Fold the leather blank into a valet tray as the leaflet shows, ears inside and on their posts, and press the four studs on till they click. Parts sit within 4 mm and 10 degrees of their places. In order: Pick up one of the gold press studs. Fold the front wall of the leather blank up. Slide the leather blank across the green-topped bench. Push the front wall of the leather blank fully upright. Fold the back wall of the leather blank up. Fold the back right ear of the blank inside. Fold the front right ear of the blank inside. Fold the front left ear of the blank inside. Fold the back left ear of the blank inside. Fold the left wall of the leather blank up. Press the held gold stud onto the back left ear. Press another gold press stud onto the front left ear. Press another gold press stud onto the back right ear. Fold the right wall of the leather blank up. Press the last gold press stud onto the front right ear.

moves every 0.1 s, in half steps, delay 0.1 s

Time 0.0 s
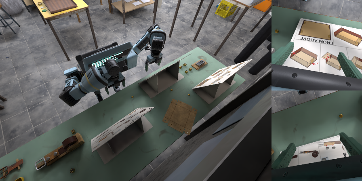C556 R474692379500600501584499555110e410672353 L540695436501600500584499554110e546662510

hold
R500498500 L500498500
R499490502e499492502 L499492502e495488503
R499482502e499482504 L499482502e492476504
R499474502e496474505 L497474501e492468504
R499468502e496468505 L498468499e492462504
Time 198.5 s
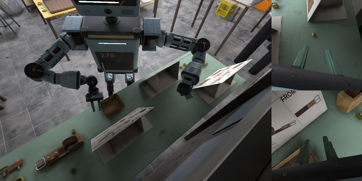C556 R440720351511577437401500483031e361651379 L612718392549578538542517411040e613643436

L565554559498456466500e497510489
L558550555500460468500
L536528533500476479500
L511508512500492494500
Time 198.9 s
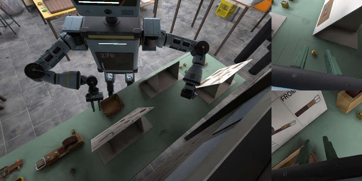C556 R440720351511577437401500483031e361651379 L626730405552566555571502430040e613646434

hold
hold
hold
hold
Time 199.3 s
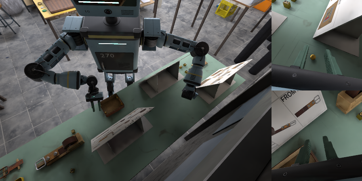C556 R440720351511577437401500483031e361651379 L628731407552564557574500433040e613647434

L501526503500500500492
L502552507
L502562507
L503556505
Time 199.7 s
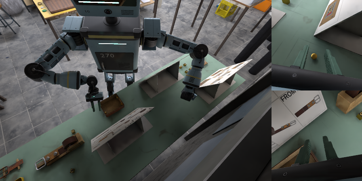C556 R440720351511577437401500483031e361651379 L628738408552564557574500433040e612649431

L501540504
L499520502
L500512500
L500510500
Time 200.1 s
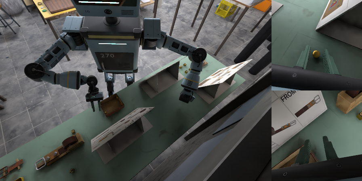C556 R440720351511577437401500483031e361651379 L628745408552564557574500433032e610653428

L500508500
hold
hold
R509498505520498492469 L500502500497500501497
R516494509540498481500 L500498500497500501493
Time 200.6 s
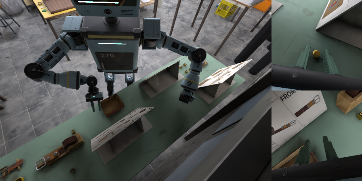C556 R440720352511577437401500483031e361651379 L628745408552564557574500433032e610653427

R518488510547498477500
R517488512547498477500 L500498500500500500475
R517488512547498479500
R517488514548498482500
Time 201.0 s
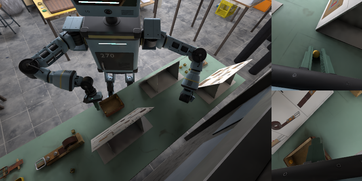C556 R444718354524590464403520485000e357645382 L628745408552564556574499433017e610653428

R515486513550498482500
R515486511547498484500 L500496500
R510490508528498490500 L500474500
L501452498
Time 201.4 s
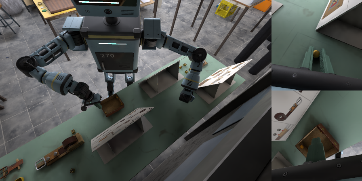C556 R447716356536593498407536493000e356643382 L628745408552564556574500433017e610653428

L500444500
L494444500501500503500
L463444486498504518500
L426444474495506534500
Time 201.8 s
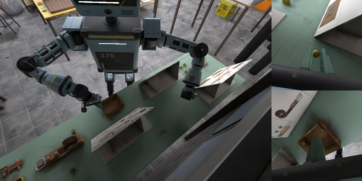C556 R447715357537593502407537494000e356643381 L628733408551565556574500432017e613648434

L409444470495506542500
L405444469496506545500
L405444467493508546500
L405446467492508546500
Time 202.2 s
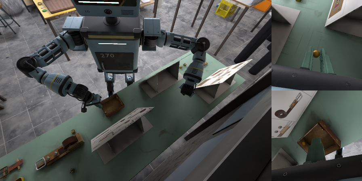C556 R447715357537593502407537494000e356643381 L610721402533580551567518428017e614643439

L405444469492508544500
L403442469490508543500
L404442467488510544500
L404442465486510544500
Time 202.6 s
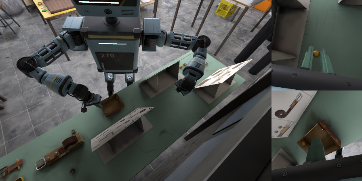C556 R447715357537593502407537494000e356643381 L589709395508590543554532422017e614641440

L404440465484510543500
L404440467483510541500
L404440467479510539500e498486487
L404438465477510539500
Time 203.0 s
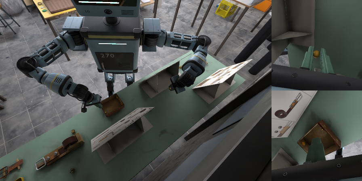C556 R447715357537593502407537494000e356643381 L569696388483593532536536414017e614639438

L405436463477510539500
L404440465477510539500
L404438465473510538500
L404436465471510537500
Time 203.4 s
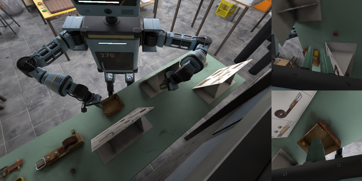C556 R447715357537593502407537494000e357643382 L548682380460590518519528406017e613637434

L405434463471508537500
L412438467474508534500
L444462480484504522500
L480488491
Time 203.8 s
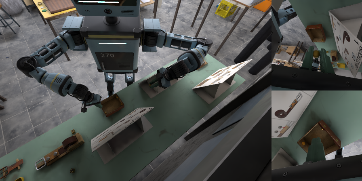C556 R447715357537593502407537494000e357643382 L528668373439579504507511401017e612636428

L499498497
hold
hold
hold
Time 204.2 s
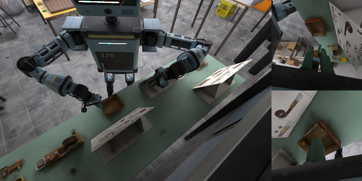C556 R447715357537593502407537494000e357643382 L526666372436577503506509401017e612636427

B499499501
B498495505
B496491512
B494486518
B492481523
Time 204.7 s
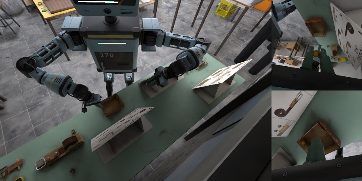C556 R447715358537593503407537492000e356643381 L525667374436576501509509401017e610636431

B490476528
B489473533
B488470536
L498500499 B487467539
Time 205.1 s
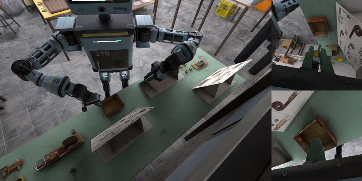C556 R445715360537593506409537483000e353643375 L521667384436577495518509402017e602636446

B486465542
B486463545
B485462546
B485463545
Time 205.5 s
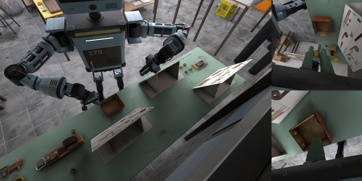C556 R442715363535593511412537472000e348643366 L514667397437577487531509405017e586636468

B485463544
B486464543
B487466541
L501500498500502500500 B488469538
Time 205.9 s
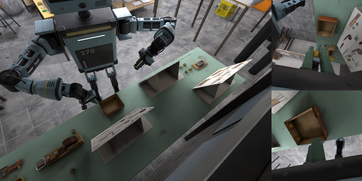C556 R438715366534593516416537460000e345643357 L505667409439577478543509410017e567636490

B489472534
B490476530
B491480525
B493484519
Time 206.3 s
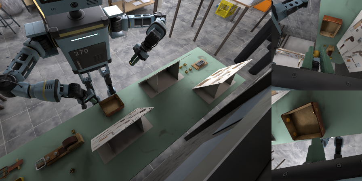C556 R435715368532593519421537452000e343643349 L498666417442577473551509414017e550636505

B495488514
B497494508
hold
hold
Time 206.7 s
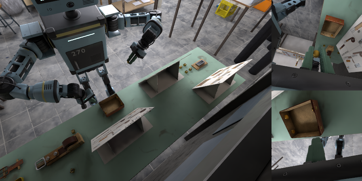C556 R433715369531593520422537449000e343643345 L494666420443577471554509416017e542636511

hold
hold
hold
R500524500 L477530480
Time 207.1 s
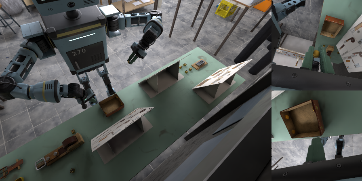C556 R434715369531593520422537449000e343643345 L495667420443577471554509416017e542636511

R503548499 L457562459
R503560497 L447576449
R501552496 L447574449
R500532500 L446572453
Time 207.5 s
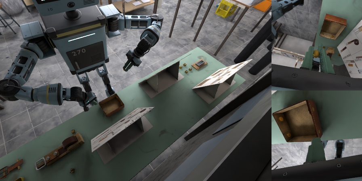C556 R434725368531593520422537449000e344647346 L486679411442577471554509416017e544640501

R500510500 L446572453e499526430
L446572451e494526427
L447574449500498500500e491532425
L446576451e486536426
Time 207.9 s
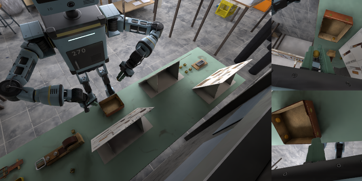C556 R434728368531593520422537449000e345650346 L474695401443577471554509416017e544646485

L446574451
L449572450
L449572450
L446574451498498499500
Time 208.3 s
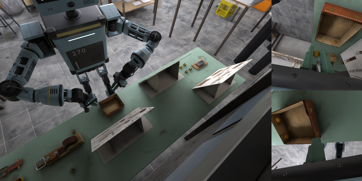C556 R434728368531593520422537449000e345650346 L463712390443577471554509416017e539654469

L446574451e460542435
L449574450e455542437
L452568453e455540443
L469542471
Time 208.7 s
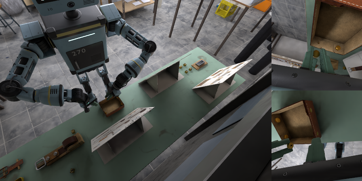C556 R434728368531593520422537449000e345650346 L451728379443577471554509417017e530664455

L491514489
hold
hold
hold
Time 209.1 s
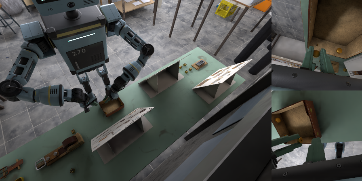C556 R434727368531593520422537449000e345650346 L449731377443577470555508417017e527667450

hold
hold
L502500501
hold
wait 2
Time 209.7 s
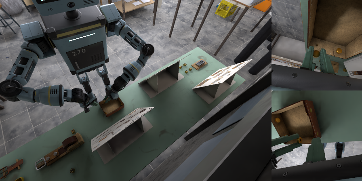C556 R434728368531593520422537449000e345650346 L449731377443577470555508417017e527667450

R500526500502496501500
R500552500503494499500e511522504
R499562502501494498500 L500500500
R502556501498494499500
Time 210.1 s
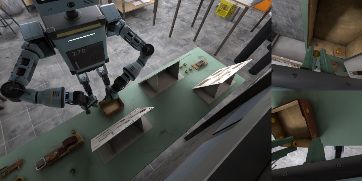C556 R434735369531592522424538447000e346652346 L449731377443577470555508417017e527667450

R503538503
R509514505
R510502508
R508502507
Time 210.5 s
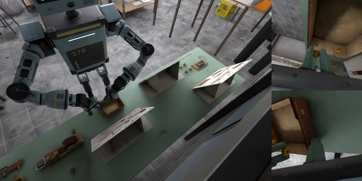C556 R436742370530593522425538445000e349657347 L449731377443577470555508417017e527667450

R505502504
hold
hold
L484518491499498502500
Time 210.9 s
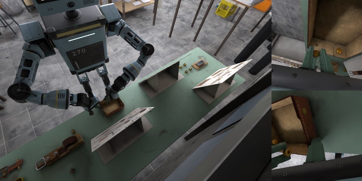C556 R436742370530593522425538445000e350657347 L449731377443577470555508417017e527667450

L470534482499496502500
L477528486
L493508496500498500500
L500500500
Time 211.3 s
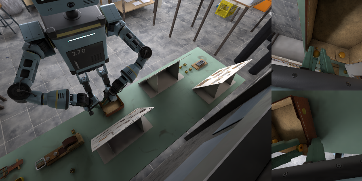C556 R436742370531593522425538445000e350657347 L445736374443576469556509418017e523671448

hold
L500502500
L498514499
L499528502
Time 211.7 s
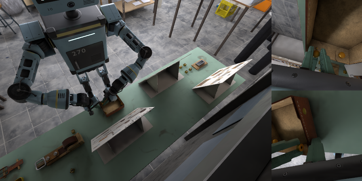C556 R437742370531593522425538445000e350657347 L445737374443576469556509418017e523671448

L499526502
L498516499
L497506497
L495504496
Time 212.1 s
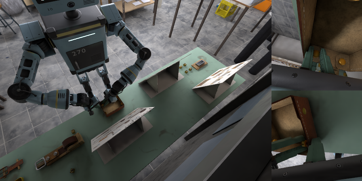C556 R437742370530593522425538445000e350657347 L444741374443576469556509418017e521674448

L495504496
L493504496
L494502494
R502500501 L492500493
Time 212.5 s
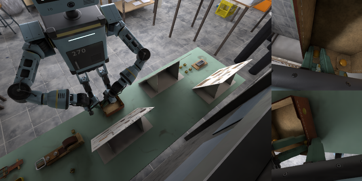C556 R437742370531593522425538445000e350657347 L443742373443576469556509418017e520674447

R504500501 L491498495
R505500504 L491498495
R507500504 L490498492
R508500507 L486498491
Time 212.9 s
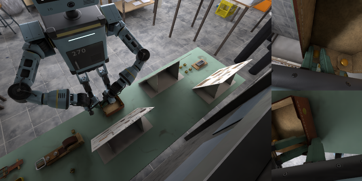C556 R437742370530593522425537445000e351657347 L442742372444577469557509418017e519675445

L486498491
R508500507
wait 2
L492498498
R506500506 L496498499497500501510
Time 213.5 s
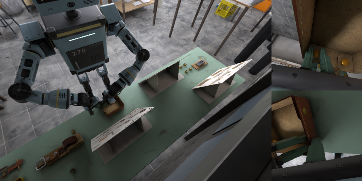C556 R437742370529593521425536445000e351657347 L442742372444577470557509418017e519675445

R499494502 L499500502499500502503
R491484495 L501500503499500502504
R485464489
R483450488 L503498503
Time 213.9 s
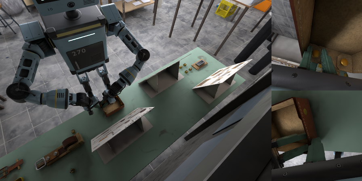C556 R436739370530593522425537445000e349656347 L442742372443576469557509418025e519675445

R483444488 L508492507
R484444491502500501540 L516478509e518480508
R480442489502500501540e472464497 L519448512e529464509
R476442484500500500540e466464500 L521420513500500500535e536454514
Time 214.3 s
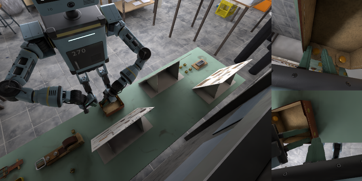C556 R432727367531593522425538446006e343650346 L444738374443576469557509418025e521673447

R472444483500500500540e463468503 L529416520e538452525
R473448485502500501533e465472503 L538424527
R484468491 L545430529
R497490497 L543440529
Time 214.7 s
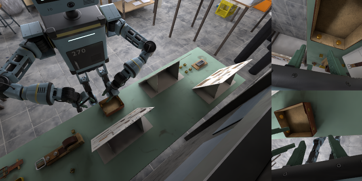C556 R426715363531593522425538446060e335643347 L451721379443576468557509418059e530663452

L526462517500502500500
L508488507
hold
hold
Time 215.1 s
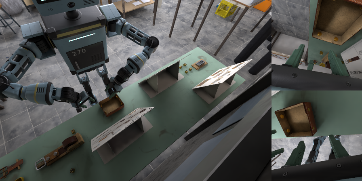C556 R426715363530593523425538446060e335642346 L456714382443576469556509418060e534658458

hold
hold
hold
hold
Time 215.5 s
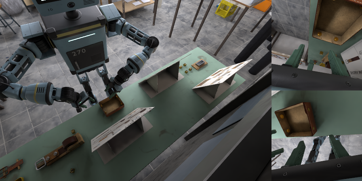C556 R426715363530593523425538446060e335642346 L456714382443576469556509418060e534658458

hold
hold
hold
hold
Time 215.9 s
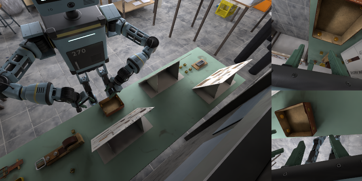C556 R426715363530593523425538446060e335642346 L456714382443576469556509418060e534658458

done
